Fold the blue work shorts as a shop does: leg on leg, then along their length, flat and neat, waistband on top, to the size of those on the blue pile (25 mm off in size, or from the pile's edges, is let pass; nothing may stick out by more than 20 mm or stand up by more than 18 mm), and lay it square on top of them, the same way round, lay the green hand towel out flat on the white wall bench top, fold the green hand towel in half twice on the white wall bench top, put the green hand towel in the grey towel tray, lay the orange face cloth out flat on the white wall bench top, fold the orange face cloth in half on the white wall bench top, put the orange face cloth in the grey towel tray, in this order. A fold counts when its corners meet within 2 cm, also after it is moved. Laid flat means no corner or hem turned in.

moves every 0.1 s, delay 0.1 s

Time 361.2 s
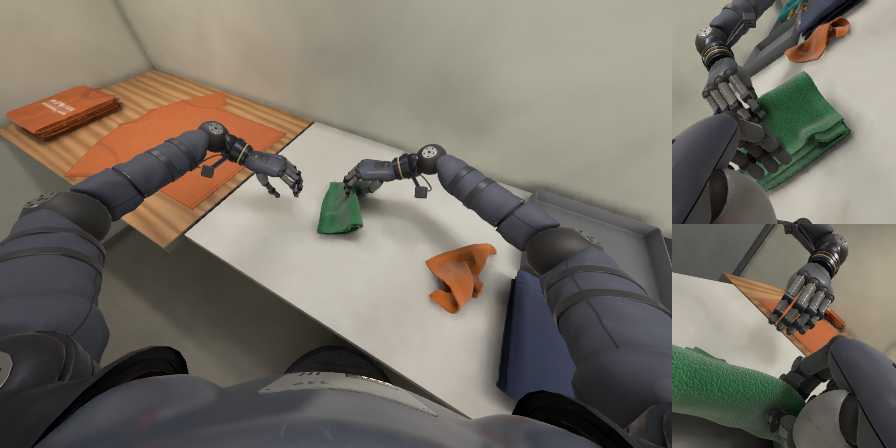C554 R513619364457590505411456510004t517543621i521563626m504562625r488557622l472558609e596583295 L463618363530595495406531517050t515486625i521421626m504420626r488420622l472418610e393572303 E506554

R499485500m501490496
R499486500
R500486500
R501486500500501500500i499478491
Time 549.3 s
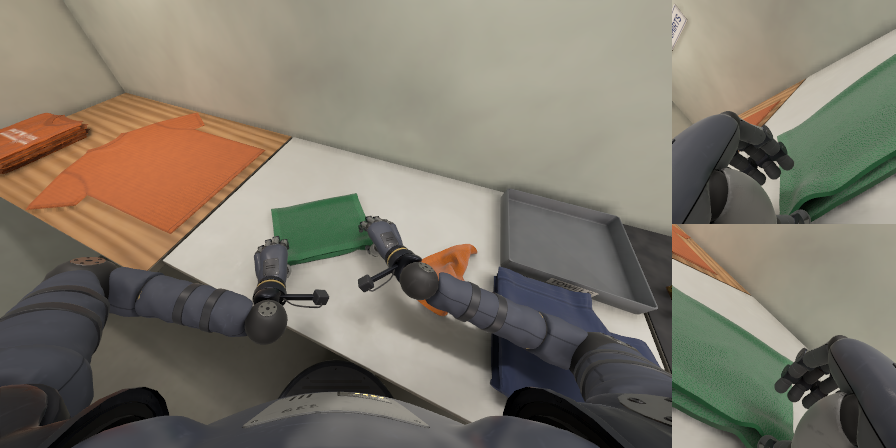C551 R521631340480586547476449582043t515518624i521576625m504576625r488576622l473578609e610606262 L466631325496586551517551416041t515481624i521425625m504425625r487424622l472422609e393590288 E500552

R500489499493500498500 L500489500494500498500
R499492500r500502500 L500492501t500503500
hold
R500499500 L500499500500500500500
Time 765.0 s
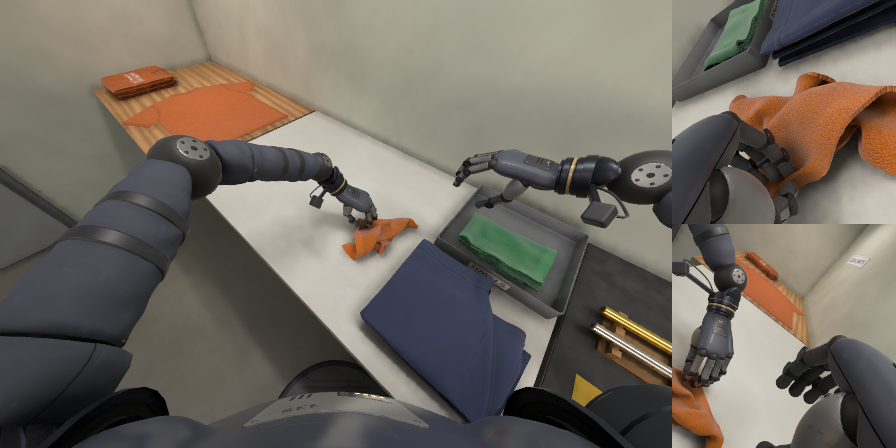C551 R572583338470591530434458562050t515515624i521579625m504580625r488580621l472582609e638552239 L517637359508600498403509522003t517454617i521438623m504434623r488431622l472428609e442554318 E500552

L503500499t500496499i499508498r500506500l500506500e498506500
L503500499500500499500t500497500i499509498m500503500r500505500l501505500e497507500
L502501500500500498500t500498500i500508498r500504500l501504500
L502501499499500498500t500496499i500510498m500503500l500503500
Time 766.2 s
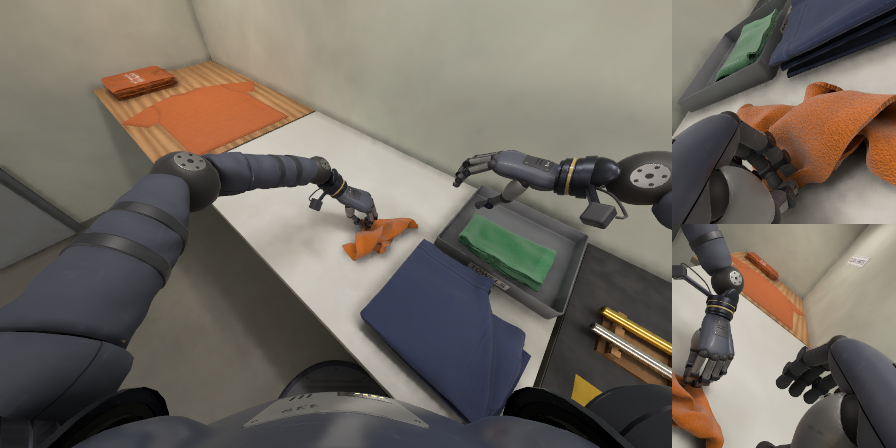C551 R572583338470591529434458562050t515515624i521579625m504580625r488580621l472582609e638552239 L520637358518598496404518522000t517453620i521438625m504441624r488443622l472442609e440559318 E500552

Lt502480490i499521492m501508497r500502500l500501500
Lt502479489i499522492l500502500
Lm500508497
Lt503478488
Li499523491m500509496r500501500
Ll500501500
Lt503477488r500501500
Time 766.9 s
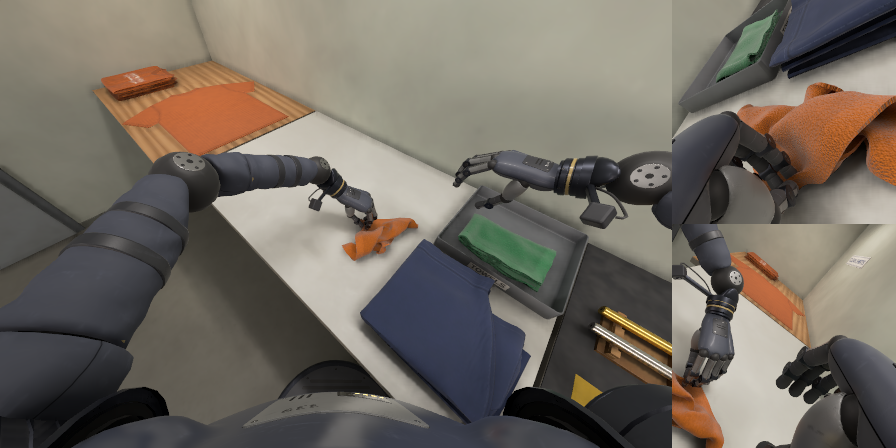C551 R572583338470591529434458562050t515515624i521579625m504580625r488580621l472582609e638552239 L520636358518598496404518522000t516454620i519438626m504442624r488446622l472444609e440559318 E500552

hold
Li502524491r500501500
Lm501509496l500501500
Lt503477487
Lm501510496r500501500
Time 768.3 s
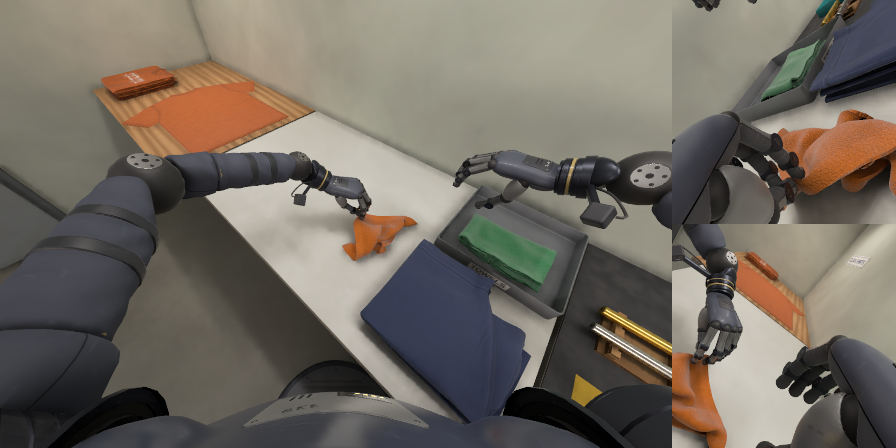C551 R572583338470591529434458562050t515515624i521579625m504580625r488580621l472582609e638552239 L515622360539592497409539509000t516452620i527443626m504443625r488449622l472447609e423558315 E500552

L488475506500493494500
L488476506500494495500r500501500l501501500
L488476505500494495500i492520491m500511495
L489475506499493494500t503476486
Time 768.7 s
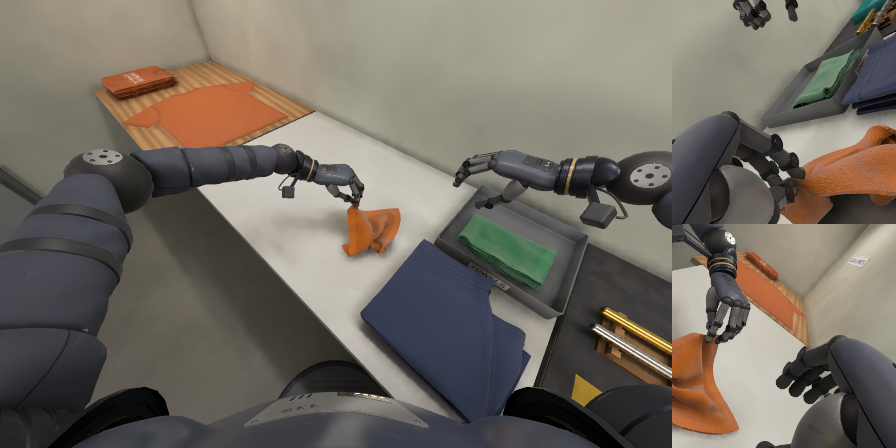C551 R572583338470591529434458562050t515515624i521579625m504580625r488580621l472582609e638552239 L510611363547588501412547500000t516452621i528444625m504443625r488449622l473447609e414554313 E500552

L490475505499493494500
L491475505500492494500i490515493
L492475506501492494500
L493475507501491493500i492517492
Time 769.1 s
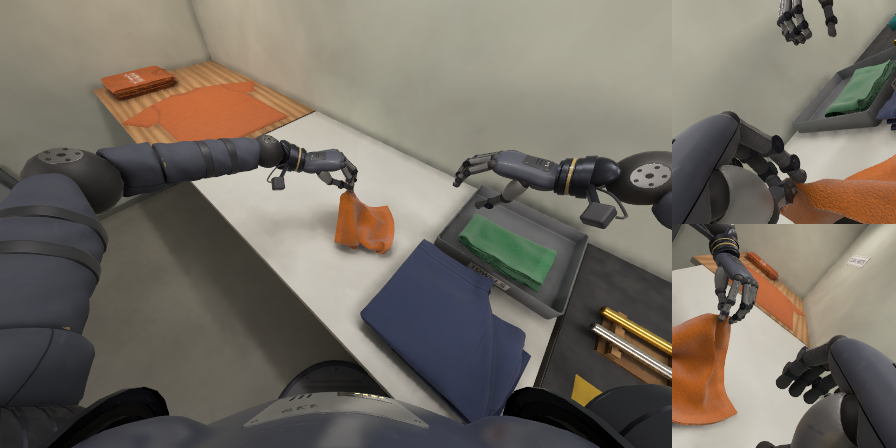C551 R572583338470591529434458562050t515515624i521579625m504580625r488580621l472582609e638552239 L506600365554584507417555490000t512451620i522445625m503443625r488450622l473448609e406552309 E500552

L495475508501491493500t507477487i498519491
L496475508502491493500l500501500
L496475509502491493500i501520491
L497476510502490493500
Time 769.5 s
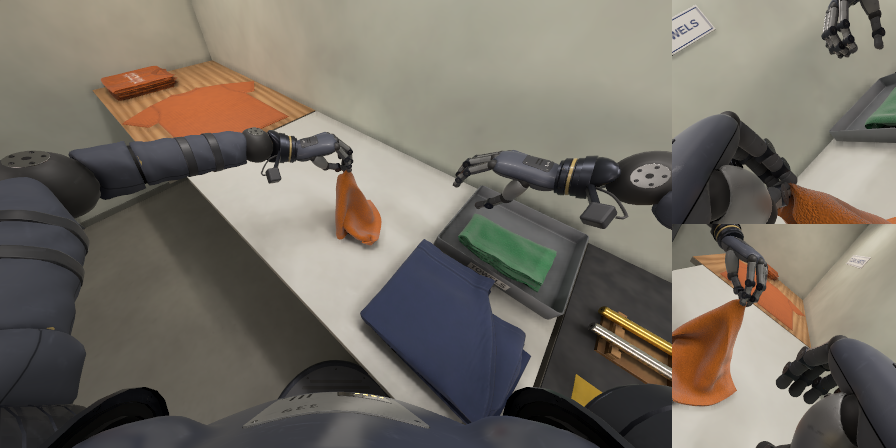C551 R572583338470591529434458562050t515515624i521579625m504580625r488580621l472582609e638552239 L505589369561578517425563481000t510451620i518444625m502443625r488450622l473448609e400552306 E500552

L499476509501490493500
L501475508502490494500r500501500
L503474508502490494500
L504474507502491495500
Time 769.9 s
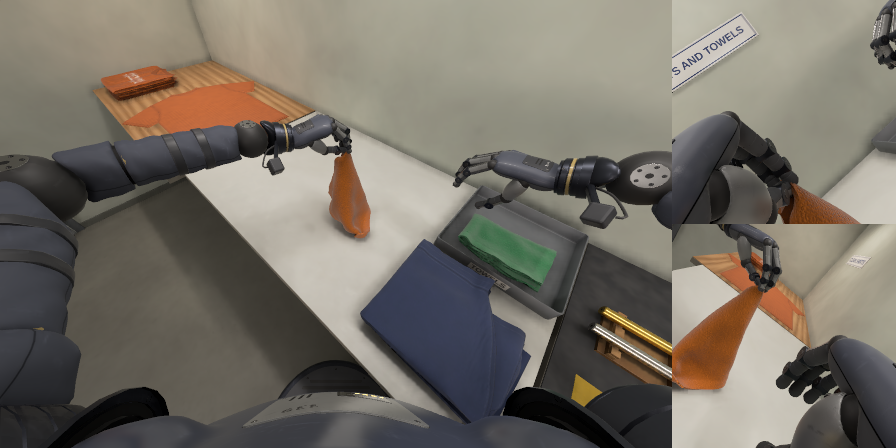C551 R572583338470591529434458562050t515515624i521579625m504580625r488580621l472582609e638552239 L505578374565571528435570472000t511451620i519444625m502443625r488450622l473449609e398551305 E500552

L504474507503491495500
L504475507503491495500
L504477506502491495500
L503485504501494497500
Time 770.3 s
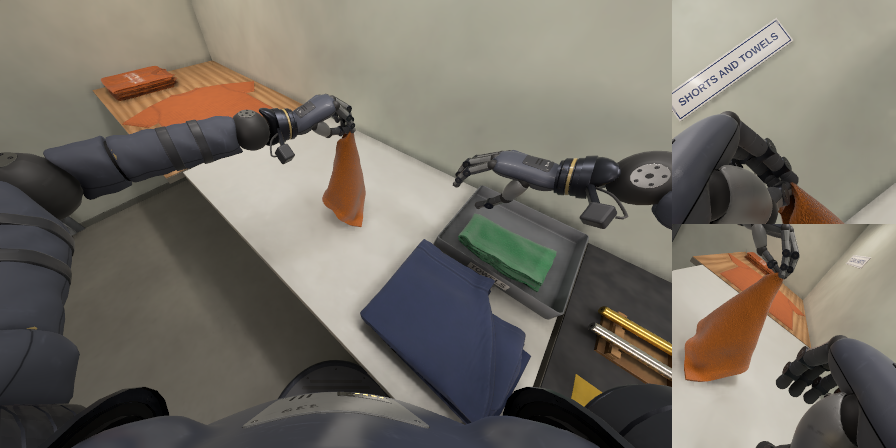C551 R572583338470591529434458562050t515515624i521579625m504580625r488580621l472582609e638552239 L507567377565565539444576466000t511451620i519444625m502443626r488451622l473449609e398550305 E500552

L502495501501498499500
hold
hold
L499500500
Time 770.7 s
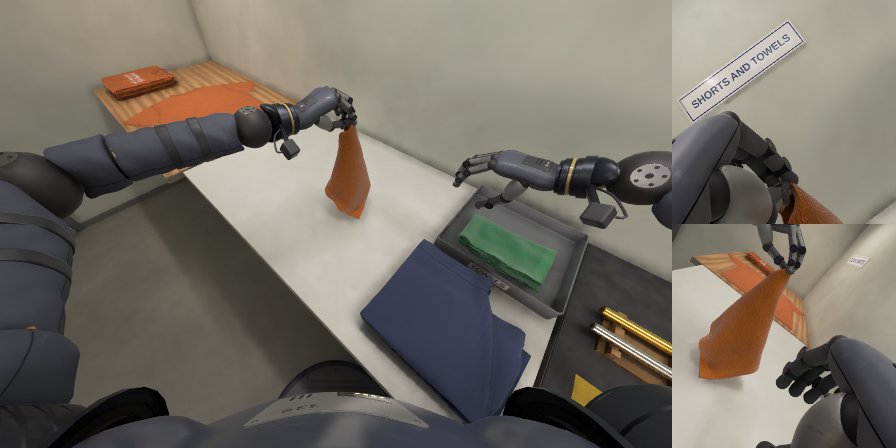C551 R572583338470591529434458562050t515515624i521579625m504580625r488580621l472582609e638552239 L507566377565564541445576466000t511451620i519444625m502443626r488451622l473449609e398550305 E500552

hold
hold
hold
hold
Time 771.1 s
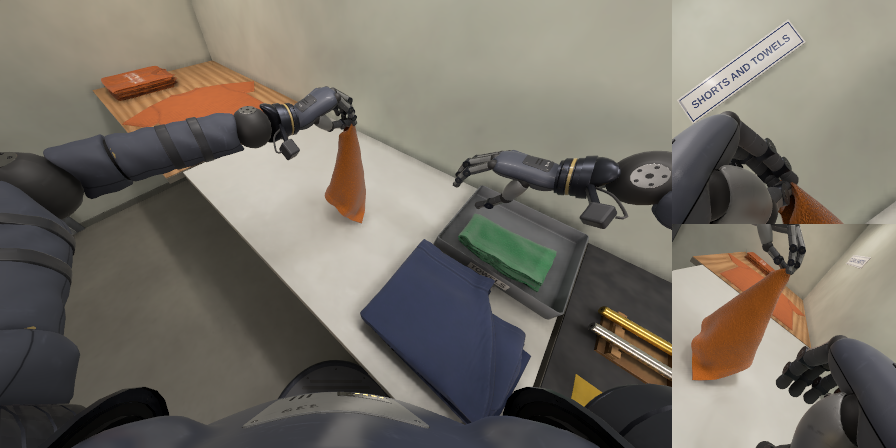C551 R572583338470591529434458562050t515515624i521579625m504580625r488580621l472582609e638552239 L507566378565564541445576466000t511451620i519444625m502443626r488451622l473449609e398550305 E500552

hold
hold
hold
hold
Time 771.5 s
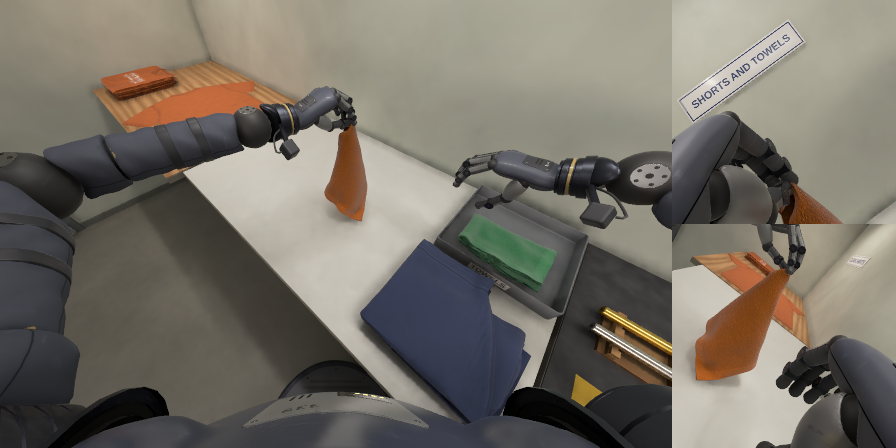C551 R572583338470591529434458562050t515515624i521579625m504580625r488580621l472582609e638552239 L507566378565564541445576466000t511451620i519444625m502443626r488451622l473449609e398550305 E500552

hold
hold
hold
hold
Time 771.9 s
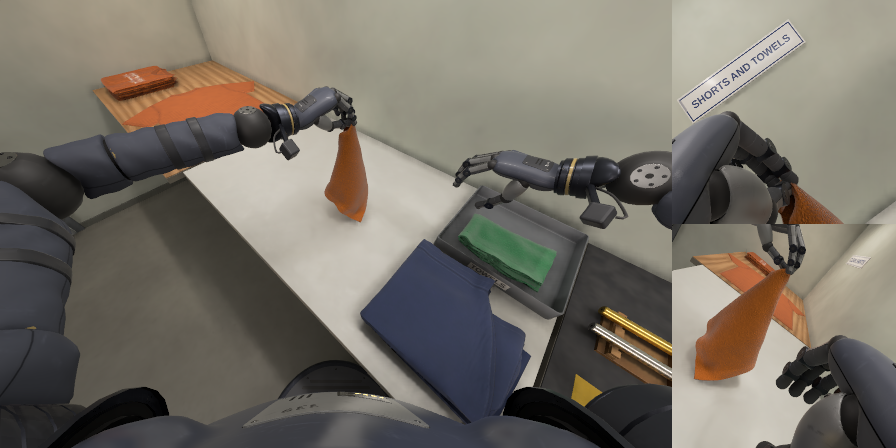C551 R572583338470591529434458562050t515515624i521579625m504580625r488580621l472582609e638552239 L507566378565564541445576466000t511451620i519444625m502443626r488451622l473449609e398550305 E500552

hold
hold
hold
hold
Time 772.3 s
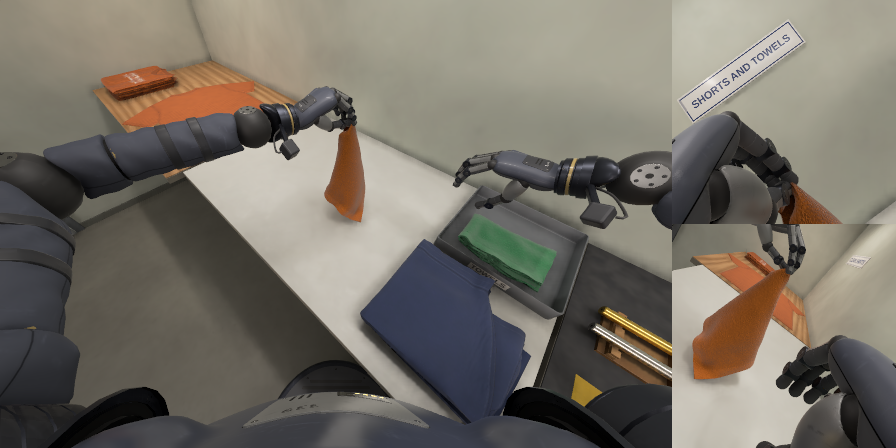C551 R572583338470591529434458562050t515515624i521579625m504580625r488580621l472582609e638552239 L507566378565564541445576466000t511451620i519444625m502443626r488451622l473449609e398550305 E500552

hold
hold
hold
hold
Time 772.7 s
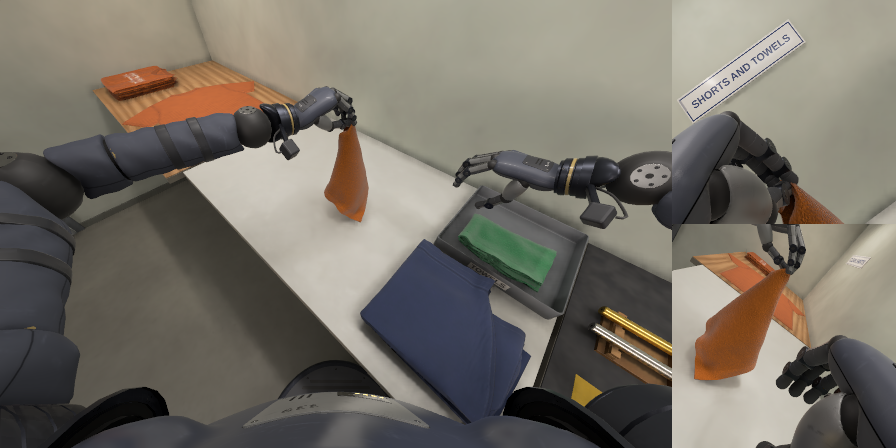C551 R572583338470591529434458562050t515515624i521579625m504580625r488580621l472582609e638552239 L507566378565564541445576466000t511451620i519444625m502443626r488451622l473449609e398550305 E500552

hold
hold
hold
hold
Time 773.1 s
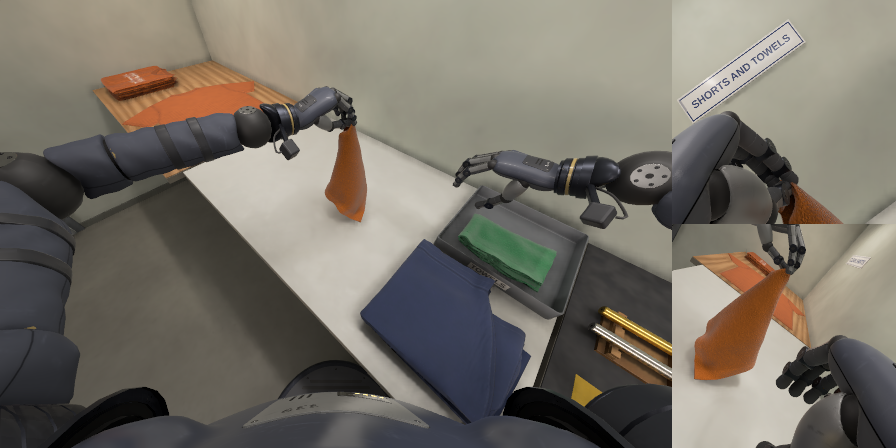C551 R572583338470591529434458562050t515515624i521579625m504580625r488580621l472582609e638552239 L507566378565564541445576466000t511451620i519444625m502443626r488451622l473449609e398550305 E500552

hold
hold
hold
hold
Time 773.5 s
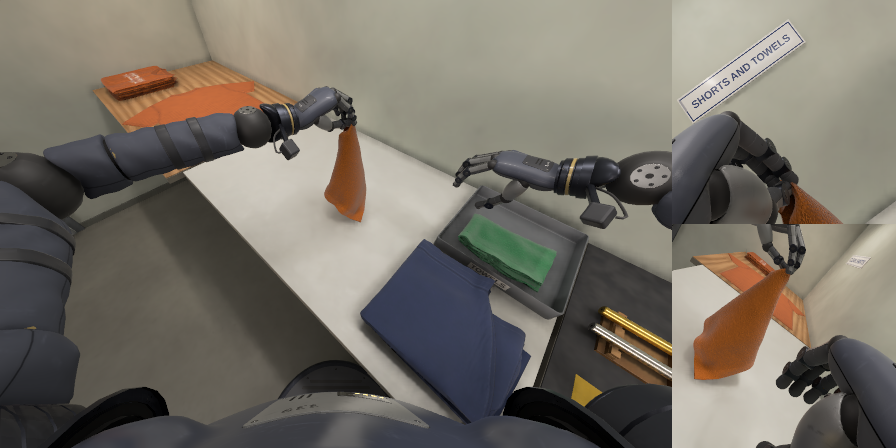C551 R572583338470591529434458562050t515515624i521579625m504580625r488580621l472582609e638552239 L507566378565564541445576466000t511451620i519444625m502443626r488451622l473449609e398550305 E500552

hold
hold
hold
hold
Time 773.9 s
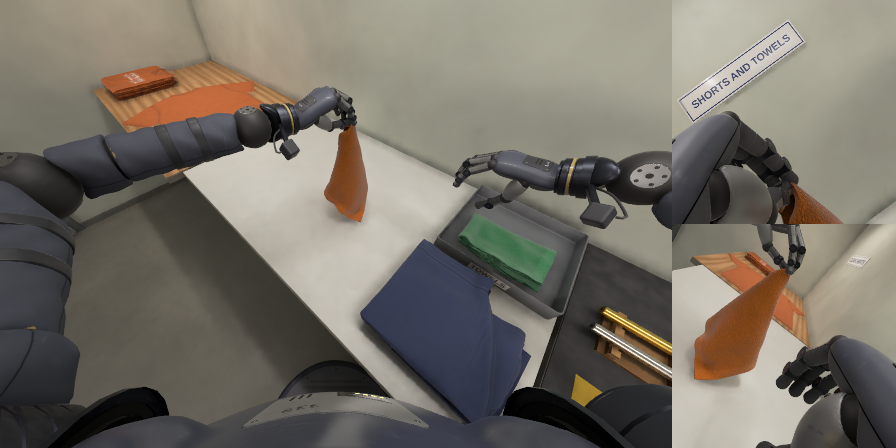C551 R572583338470591529434458562050t515515624i521579625m504580625r488580621l472582609e638552239 L507566378565564541445576466000t511451620i519444625m502443626r488451622l473449609e398550305 E500552

hold
hold
hold
hold
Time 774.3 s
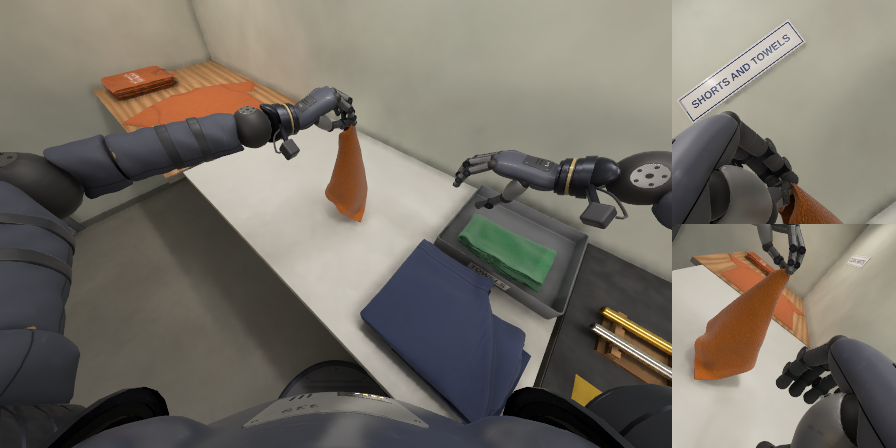C551 R572583338470591529434458562050t515515624i521579625m504580625r488580621l472582609e638552239 L507566378565564541445576466000t511451620i519444625m502443626r488451622l473449609e398550305 E500552

hold
hold
hold
hold
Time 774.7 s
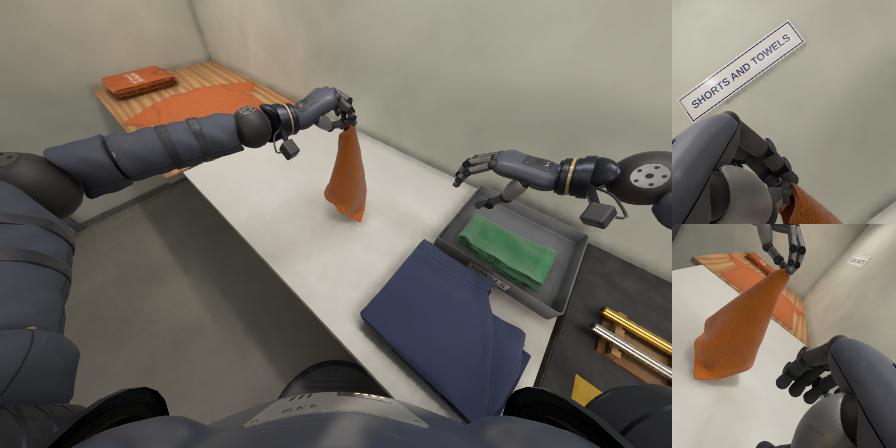C551 R572583338470591529434458562050t515515624i521579625m504580625r488580621l472582609e638552239 L507566378565564541445576466000t511451620i519444625m502443626r488451622l473449609e398550305 E500552

hold
hold
hold
hold
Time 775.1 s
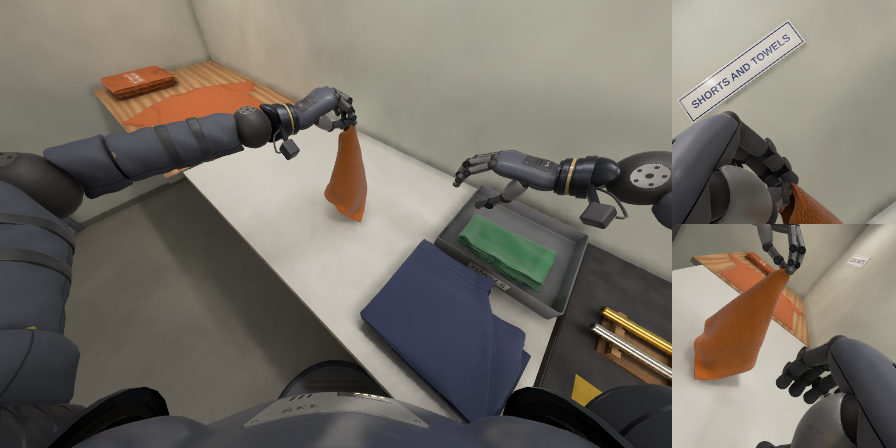C551 R572583338470591529434458562050t515515624i521579625m504580625r488580621l472582609e638552239 L507566378565564541445576466000t511451620i519444625m502443626r488451622l473449609e398550305 E500552

hold
hold
hold
hold
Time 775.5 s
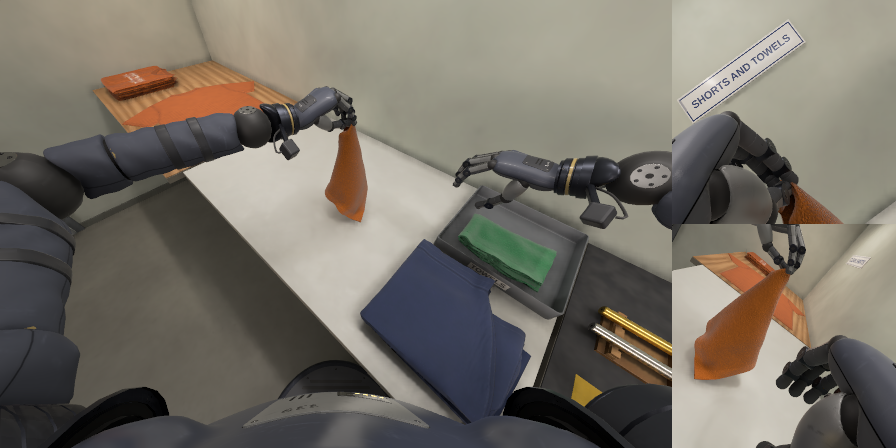C551 R572583338470591529434458562050t515515624i521579625m504580625r488580621l472582609e638552239 L507566378565564541445576466000t511451620i519444625m502443626r488451622l473449609e398550305 E500552

hold
hold
hold
hold
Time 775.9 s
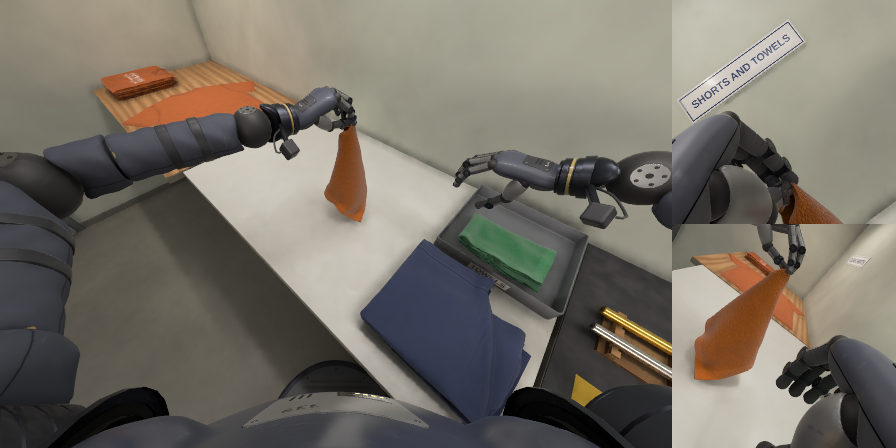C551 R572583338470591529434458562050t515515624i521579625m504580625r488580621l472582609e638552239 L507566378565564541445576466000t511451620i519444625m502443626r488451622l473449609e398550305 E500552

hold
L500499500500499500500
L500499500498495501500
L500498500496490502500
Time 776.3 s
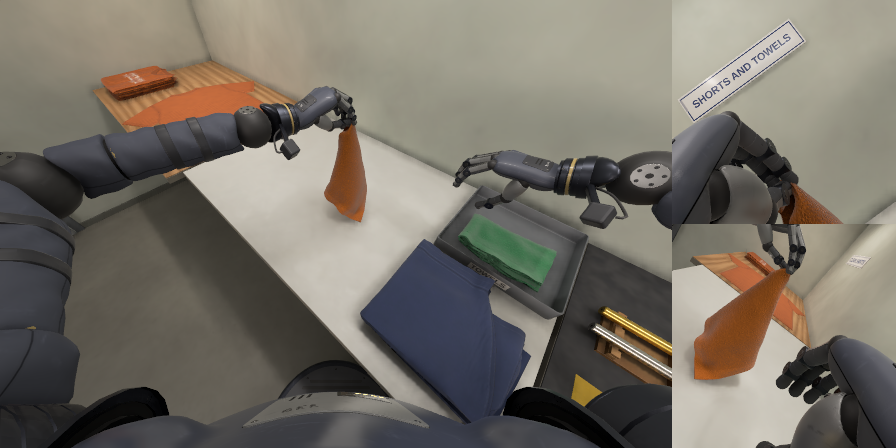C551 R572583338470591529434458563050t515515624i521579625m504580625r488580621l472582609e639552239 L507566378563565542446576464000t511451620i519444625m502443626r488451622l473449609e398549305 E500552

L499497499496488503500
L499497499496488503500
L499497500496488503500
L499497500496488503500
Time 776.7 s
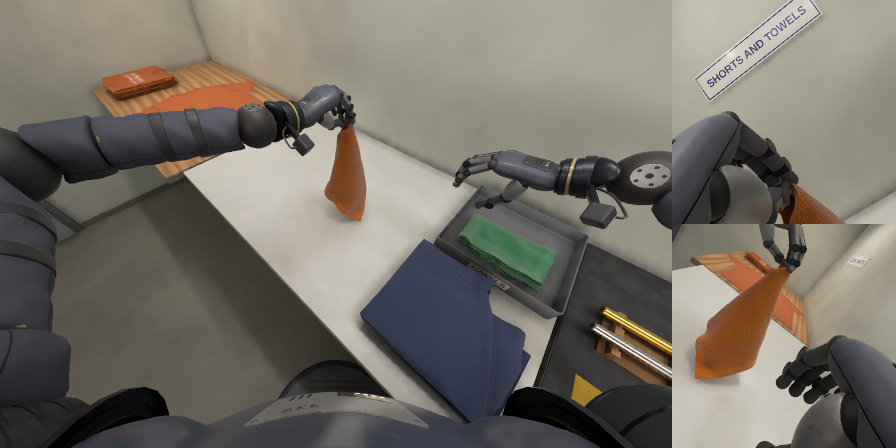C551 R572583338470591529434458562050t515515624i521579625m504580625r488580621l472582609e638552239 L506565378553570548451571450000t511451620i519444626m502443626r488451622l473449609e399539305 E500552

L499498500496488503500
L499498500495487503500
L499497500495488503500
L499497501496488503500
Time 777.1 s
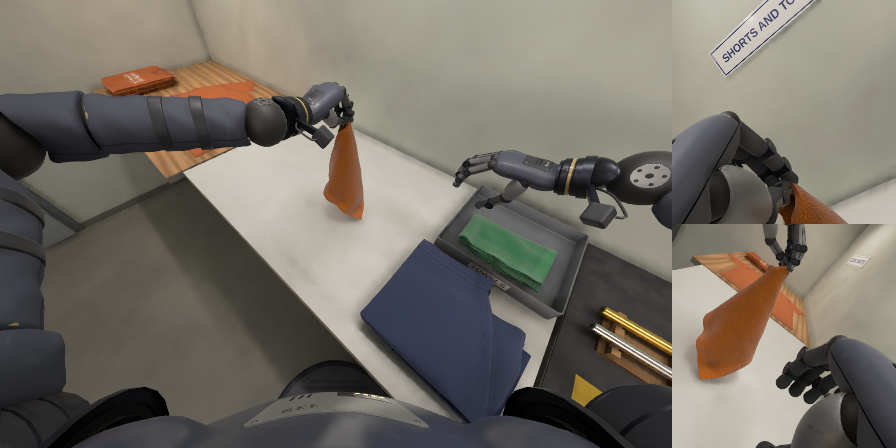C551 R572583338470591529434458562050t515515624i521579625m504580625r488580621l472582609e638552239 L505564378541576551458565437000t512451620i519444626m502443626r488451622l473449609e403530305 E500552

L499498500496488503500
L499499500496488503500
L499498501496488503500
L499498501496488504500e518482502
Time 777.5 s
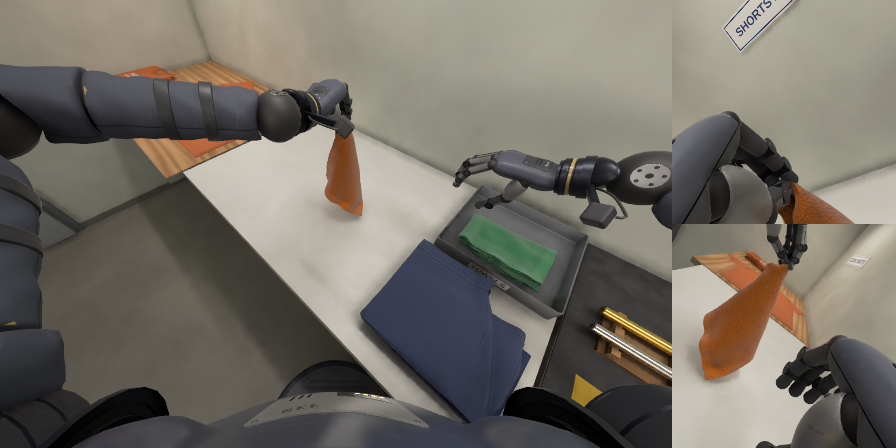C551 R572583338470591529434458562050t515515624i521579625m504580625r488580621l472582609e638552239 L504564378528580552467559426000t512451620i519443626m502443626r488451622l473449609e409524306 E500552

L499498501496488504500
L500498500495487503500
L500499501495487503500
L499499501496488503500
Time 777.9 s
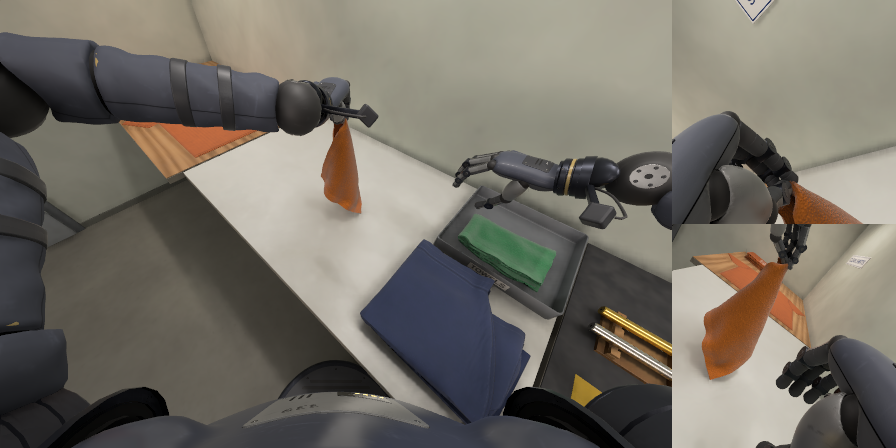C551 R572583338470591529434458562050t515515624i521579625m504580625r488580621l472582609e638552239 L504564379515585551479553418000t512451620i519443626m502442626r488451622l473449609e417518307 E500552

L499499501496488502500e518490501
L499499501496488500500
L499499501496488499500
L499500501496487500500
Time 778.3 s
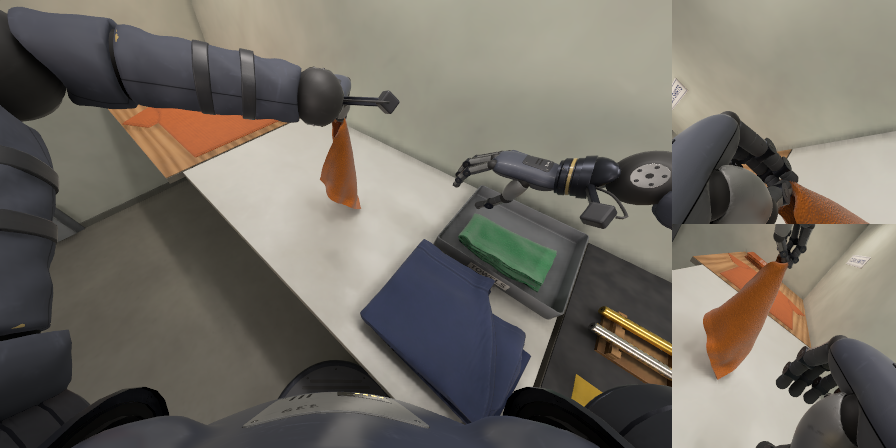C551 R572583338470591529434458563050t515515624i521579625m504580625r488580621l472582609e638552239 L503563379505588547494547412000t512451620i519443626m502442626r488451622l473449609e424515308 E500552

L499500502496487500500
L500499501496487499500
L499499501497487499500e517496501
L498499502497488499500
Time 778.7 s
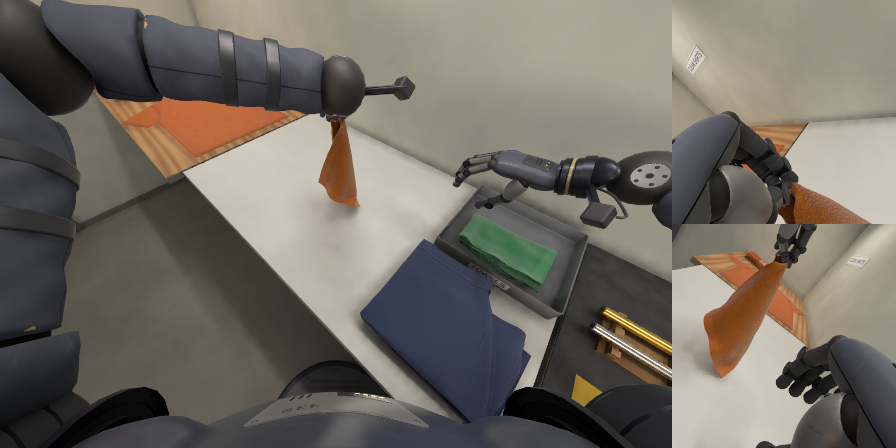C551 R572583338470591529434458563050t515515624i521579625m504580625r488580621l472582609e638552239 L502563380498591542511542410000t512451620i519443626m502442626r488451622l473449609e431514309 E500552

L498500502496488499500
L499500502496487499500
L499500502496487499500
L499499501496488499500
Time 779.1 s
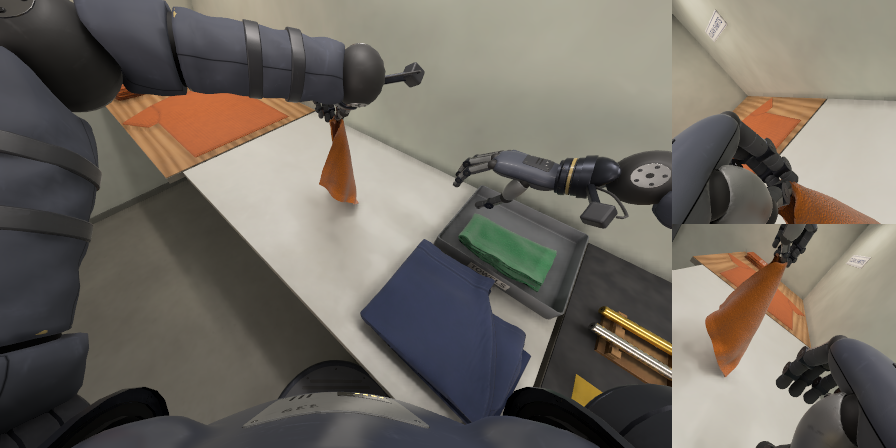C551 R572583338470591529434458563050t515515624i521579625m504580625r488580621l472582609e638552239 L501563380492593536529537412000t512451620i519443626m502442626r488451622l473449609e438515310 E500552

L499499501497488499500
L499499502497487499500e518500500
L499500502496487499500
L499499502496488499500
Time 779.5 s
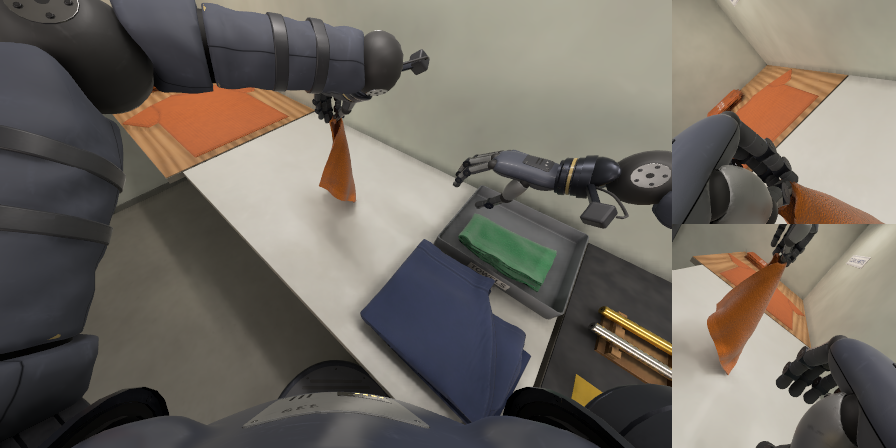C551 R572583338470591529434458562050t515515624i521579625m504580625r488580621l472582609e638552239 L501563381488595529545531417000t512450620i519443626m502442626r488451622l473449609e445515310 E500552

L499500502496488499500
L498500503496487499500
L498500502496487499500e516514504
L498499502497489500500e513517505
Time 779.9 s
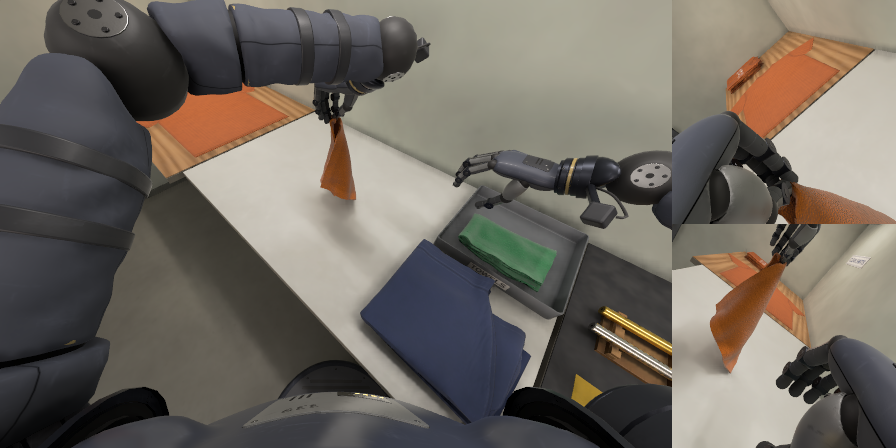C551 R572583338470591529434458562050t515515624i521579625m504580625r488580621l472582609e638552239 L500563381485597521561526425000t512450620i519443626m502442626r488451622l473449609e453519312 E500552

L499500501498493500500
hold
L499500500
hold
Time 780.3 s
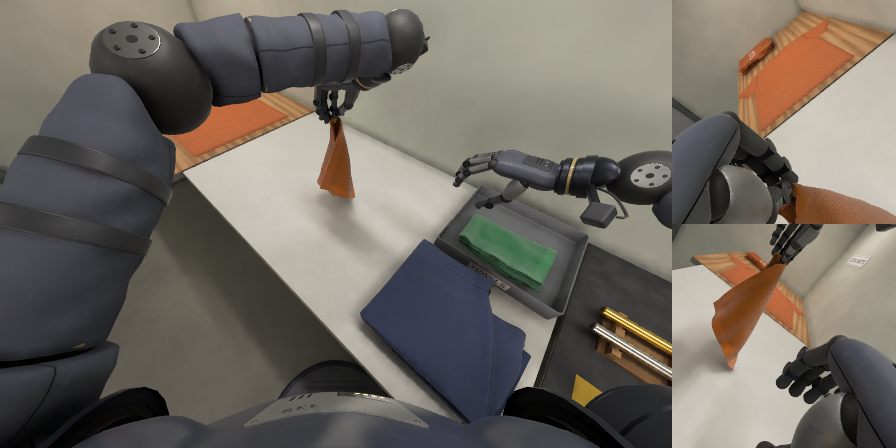C551 R572583338470591529434458562050t515515624i521579625m504580625r488580621l472582609e638552239 L500563382484597518565524428000t512450620i519443626m502442626r488451622l473449609e455522312 E500552

hold
hold
hold
L499499500
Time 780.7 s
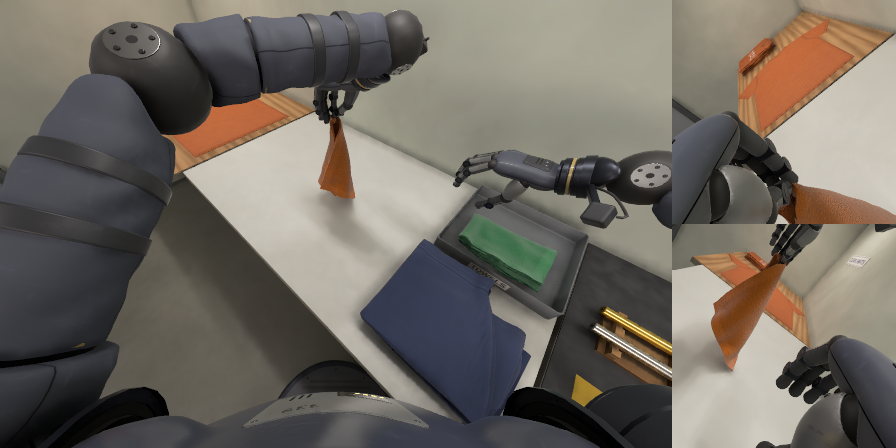C551 R572583338470591529434458563050t515515624i521579625m504580625r488580621l472582609e638552239 L500563382484597518565524428000t512450620i519443626m502442626r488451622l473449609e455522312 E500552

hold
hold
hold
hold
hold
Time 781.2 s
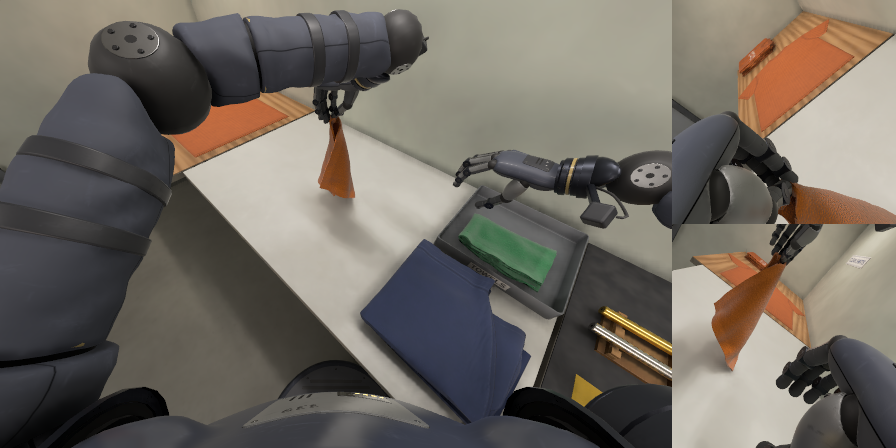C551 R572583338470591529434458562050t515515624i521579625m504580625r488580621l472582609e638552239 L499563382484597518565524428000t512450620i519443626m502442626r488451622l473449609e455522312 E500552

hold
L500500500
hold
hold
hold
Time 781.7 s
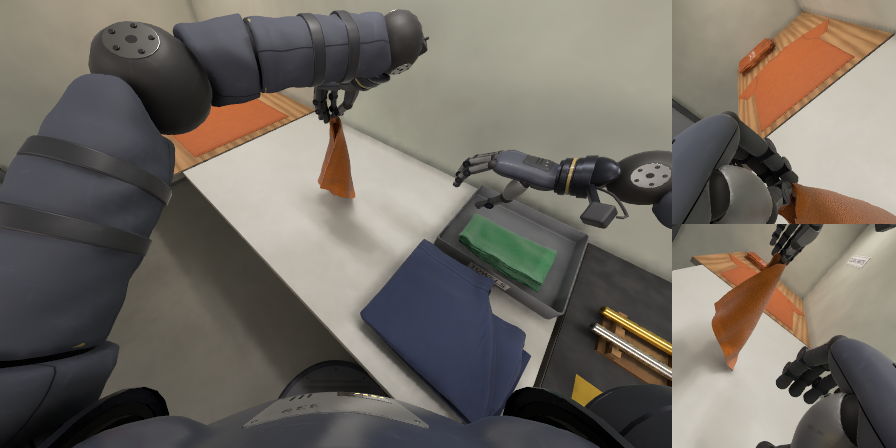C551 R572583338470591529434458562050t515515624i521579625m504580625r488580621l472582609e638552239 L499563382484597518565524428000t512450620i519443626m502442626r488451622l473449609e455522312 E500552

hold
hold
R498501501499501501500m500499500r500499500l500499500 L498499498501506500500e486501502
R495502503497502503500t500501500i500499500m499500500l500498500 L497499496501513500500
R493502504496502503500t500506500i500497500m500499500 L495499496502516500500
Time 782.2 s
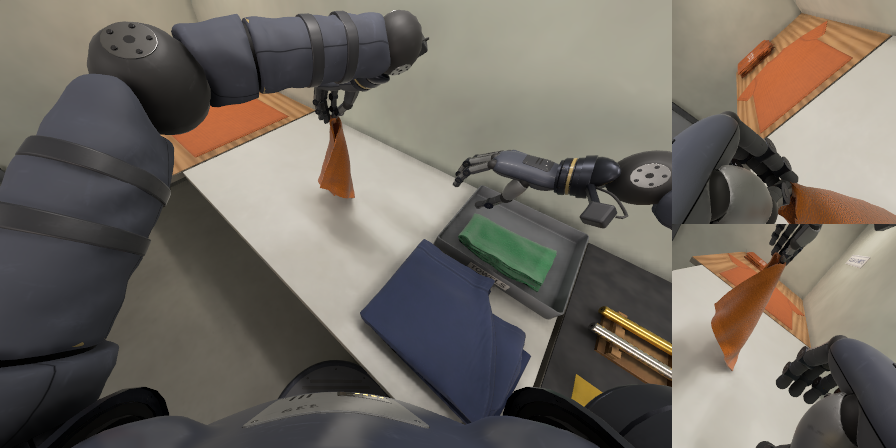C551 R571583338469591529435458564050t515515624i521579625m504579625r488580622l472582609e638551240 L499563382485597520560525424000t512450620i519443626m502442626r488451622l473449609e449522313 E500552

R493502505497502503500t500501500i500499500r500499500 L495499496502517500500
R494502505497502503500t500505500i500498500m500498500r500499500 L495499495501517500500
R495502504497502503500t500499500m500500501r500498500l500499500 L496499494501517500500
R494502504497502503500m500498500 L496499495502517500500t508477487
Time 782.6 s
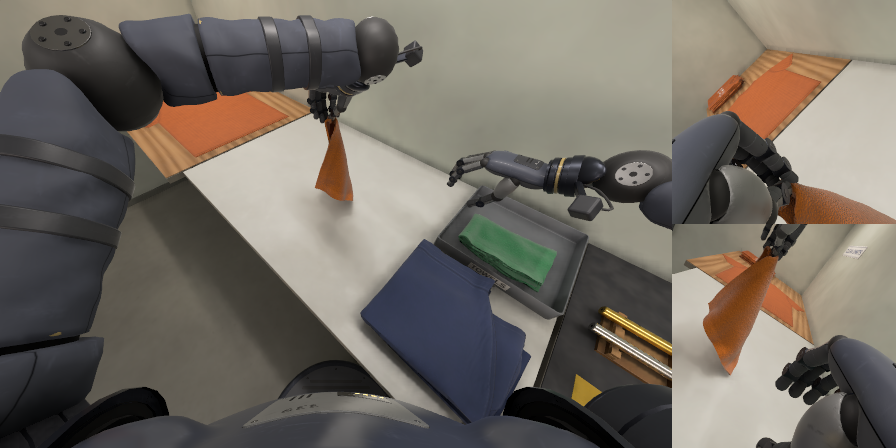C551 R569584340466590525439458568044t515518625i521577625m504578625r488579622l472581609e638548244 L498563380490596525539527412000t511450620i519444626m502442626r488451622l473449609e436521312 E500552

R493503505497502503500t500499500m500499500l500498500 L496499495502516500500
R493503505497502503500m500498500r500499500e499498508 L495499495502516501500e472498494
R493503505497502503500i500499500r500499500 L495500495501517501500e473499494
R494503505497502503500m500498500 L495500495501517500500e472503494
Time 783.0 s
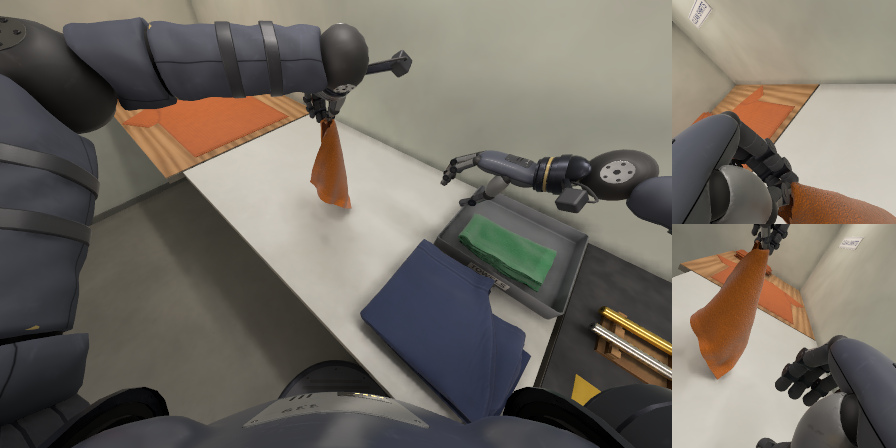C551 R566586342462590522443459571044t515518625i521576625m504577626r488577622l472579609e638547247 L496563378496595530516530406000t511450620i519444625m502442626r488451622l473449609e425520310 E500552

R493501505497502503500t500501500r500499500l500499500 L495500495502517500500e473504493
R492503505496502503500i500499500r500499500 L495500495502517500500
R492503505497502504500r500498500l500498500 L495499495502516500500
R493503505497502504500t500505499i500497499m500498499 L495499495502516500500
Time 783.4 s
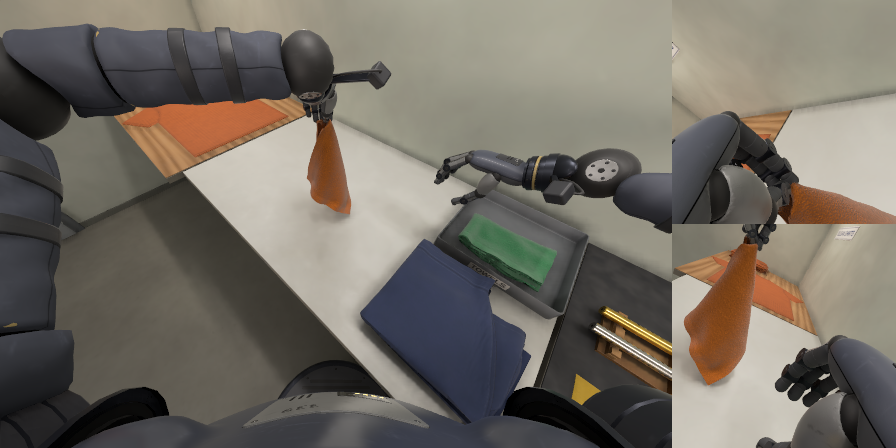C551 R562587344458589518447460575042t515518625i521575625m504575626r488576622l472578609e637545251 L494562376503594533492533406000t511450620i519445625m502442626r488451622l473449609e413522307 E500552

R493503505497502503500t500501500i500499500m500499500r500499500 L495500495501517500500
R492503506496502503500 L494500495500517500500
R492503506496503504500 L494500495500517500500
R492503506496503504500 L494500495499517500500e481502490
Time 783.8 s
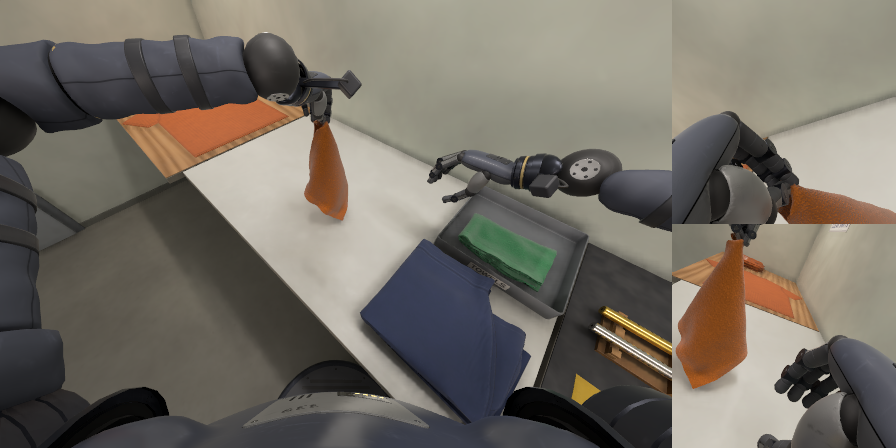C551 R559588347454588515452462579040t515520624i521574625m504575625r488575622l472577609e636543256 L492562374511594532469534411000t510451620i519446625m502442626r488451622l473449609e403526304 E500552

R493503505496503504500 L494500495499517500500e484502491
R492503505496503504500 L494499495500516500500
R492504506496503504500 L494500495500516500500
R491504507496502504500 L494500495499517501500
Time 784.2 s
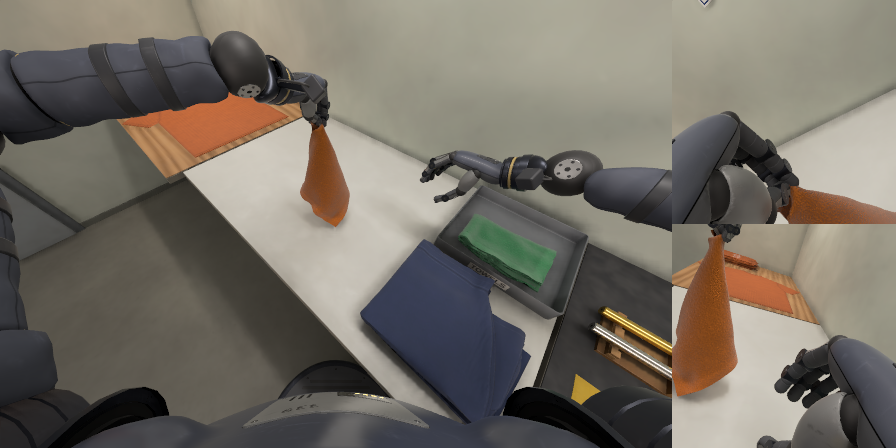C551 R555590349449585512458464583040t515519624i521574625m504575625r488575622l472577609e634541260 L490563371518594528448533421000t510451620i519447625m502442626r488451622l473449609e397528300 E500552

R491503507496502504500 L493500495499517501500
R491503506496503505500 L494499494500517500500
R491504506495503505500 L494500495500517500500
R491504506495503504500 L494500495499517500500
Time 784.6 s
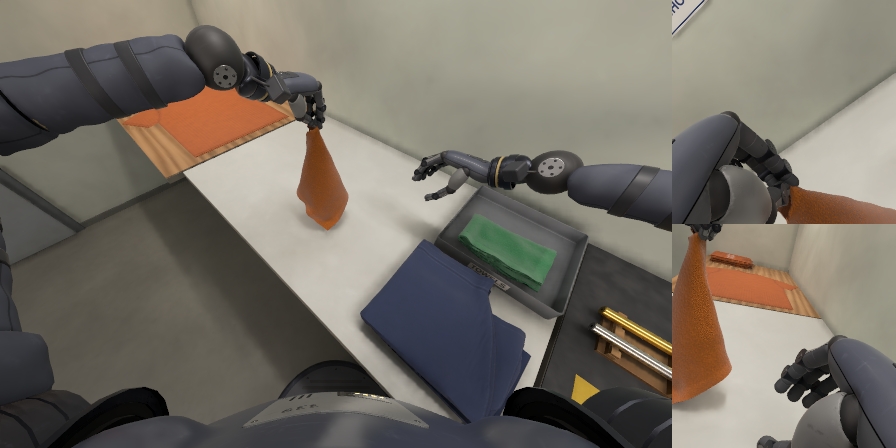C551 R551591352444582508464467587040t515519624i521574625m504575625r488575622l472577609e632541265 L488563369524595522430533436000t510450620i519447625m502441626r488451622l473449609e393532298 E500552

R491504507496503504500 L494500495499517501500
R491504507496503504500 L495500495500517501500
R491504506496502504500 L496500495500517500500
R490504506496502504500 L497500495499517500500e504511505
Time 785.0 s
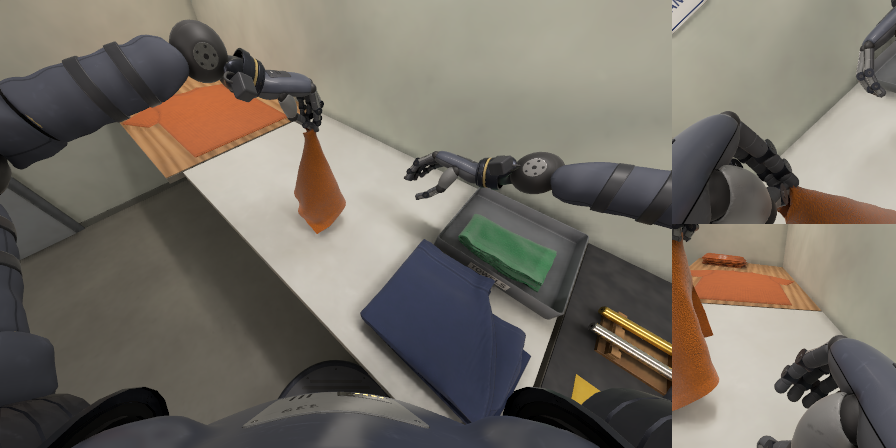C551 R547593354439579505469471590040t515519624i521574625m504575625r488575622l472577609e630540270 L486562366528595515416532455000t509450620i519447625m502441626r488451622l473449609e392539299 E500552

R490504507496503504500e493497513 L497500495499518501500
R490504507495503505500e492495514 L497500495500518501500
R491504507495503505500e494498511 L497500495500517501500
R490504507495503505500 L498500495500517501500
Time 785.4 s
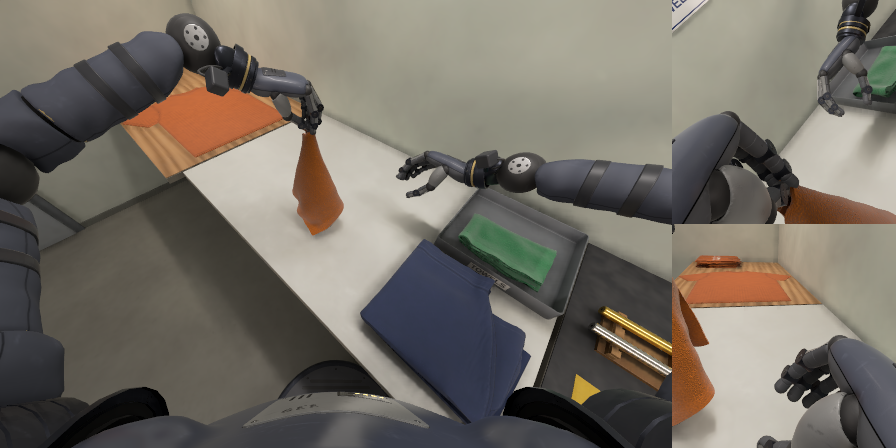C551 R543594357434575502474475593040t515519624i521574625m504575626r488575622l472577609e627539276 L484563364530595507407531478000t509450620i519447625m502441626r488451622l473449609e395542302 E500552

R490504507495504505500 L498500496500517501500t510477487
R490505507495504505500 L498500496500517501500
R489505507495503505500 L498500496501516501500
R489504508495503505500 L499500496501516501500
